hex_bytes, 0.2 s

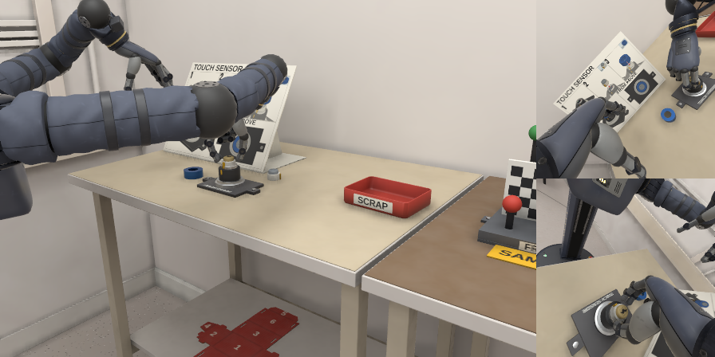R -102 283 1074, 0 100 0, -98 0 21, 37, tips 15 21 124, 23 73 125, 6 74 125, -10 40 66, -21 39 60. L -307 147 1199, 0 100 0, -82 0 -57, 96, tips 15 12 123, 21 -106 124, 4 -106 125, -13 -107 122, -28 -104 102. Base. Camera 1209, -1 30 95, 100 3 0

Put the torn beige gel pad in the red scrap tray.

80180384E8008008009C68027ED8008008008008007F2800800800800800800800800800800800800800000800800800800800800800800800800800800800800800800800800
